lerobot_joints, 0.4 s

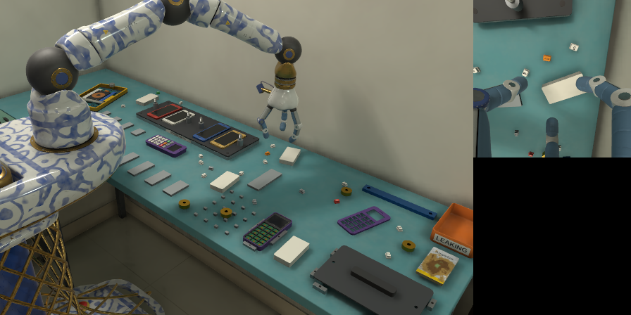R joints 10 66 -42 64 42 65 -16, 577 -298 887, -1 1 -100, 82 -58 -1, 69, tips 0 -43 146, 37 21 147, -37 21 147. Torso joints 581. Base. Camera -449 -952 1516, 67 54 -51, 63 -77 2
{"j1.pos": 9.7, "j2.pos": 66.0, "j3.pos": -41.9, "j4.pos": 63.8, "j5.pos": 42.4, "j6.pos": 65.1, "j7.pos": -15.9, "grip.pos": 49, "thumb_x.pos": 0.0, "thumb_y.pos": -43.0, "thumb_z.pos": 146.4, "index_x.pos": 36.9, "index_y.pos": 21.1, "index_z.pos": 146.7, "middle_x.pos": -36.9, "middle_y.pos": 21.3, "middle_z.pos": 146.6, "t1.pos": 581.2, "forward.pos": 0.0, "left.pos": 0.0, "turn_left.pos": 0.0}

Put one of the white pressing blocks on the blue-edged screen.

{"j1.pos": 15.3, "j2.pos": 73.0, "j3.pos": -36.4, "j4.pos": 52.9, "j5.pos": 39.2, "j6.pos": 64.3, "j7.pos": -33.4, "grip.pos": 49, "thumb_x.pos": 0.0, "thumb_y.pos": -43.2, "thumb_z.pos": 146.2, "index_x.pos": 37.6, "index_y.pos": 21.3, "index_z.pos": 146.8, "middle_x.pos": -37.2, "middle_y.pos": 21.8, "middle_z.pos": 146.6, "t1.pos": 581.3, "forward.pos": -0.2, "left.pos": 0.1, "turn_left.pos": 0.0}
